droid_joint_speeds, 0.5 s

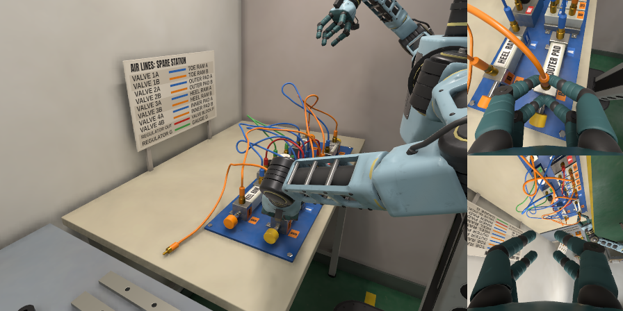R joints 123 79 -80 114 -53 86 76, 397 -229 462, 32 56 -77, -87 50 0, 26, tips 19 -21 131, 19 21 131, -19 21 131, -19 -21 131. L joints 97 103 -128 125 -66 41 -167, 341 266 84, 23 -64 -73, -96 -27 -7, 7, tips 19 11 129, 19 -13 131, -19 -5 131, -19 4 131. Torso joints 773. Base. Camera 132 839 495, 47 -78 -40, -86 -51 -2

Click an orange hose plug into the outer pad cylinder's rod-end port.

[0.00, 0.00, 0.00, 0.01, 0.00, 0.00, 0.00, 0.76, 0.000, 0.000, 0.000, 0.000, 0.000, 0.000, 0.000, 0.000, 0.000, 0.000, 0.000, 0.000, 0.00, 0.03, 0.02, 0.01, -0.01, 0.02, 0.00, 0.79, 0.001, 0.081, 0.039, 0.000, -0.108, 0.074, 0.000, -0.115, 0.082, 0.000, 0.118, 0.083, 0.000, 0.000, 0.000, 0.000]
